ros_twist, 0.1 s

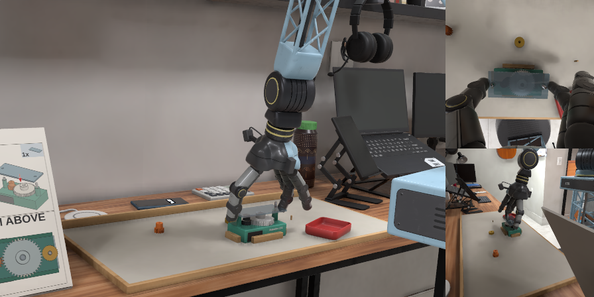R 612 -17 83, 28 -8 -96, -19 -98 3, 118, tips 0 -73 177, 30 112 167, 0 68 179, -30 115 164. Base. Camera -203 962 422, 68 -71 -16, -72 -70 5

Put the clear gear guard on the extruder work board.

twist: {linear: {x: 0.000, y: 0.002, z: 0.010}, angular: {x: 0.00, y: 0.00, z: 0.00}}
gripper: {position: 0.103}
thumb: {thumb_x: 0.000, thumb_y: 0.000, thumb_z: 0.000}
index: {index_x: 0.000, index_y: 0.000, index_z: 0.000}
middle: {middle_x: 0.000, middle_y: 0.000, middle_z: 0.000}
ring: {ring_x: 0.000, ring_y: -0.025, ring_z: 0.008}
cmd_vel: {linear: {x: 0.000, y: 0.000}, angular: {z: 0.00}}
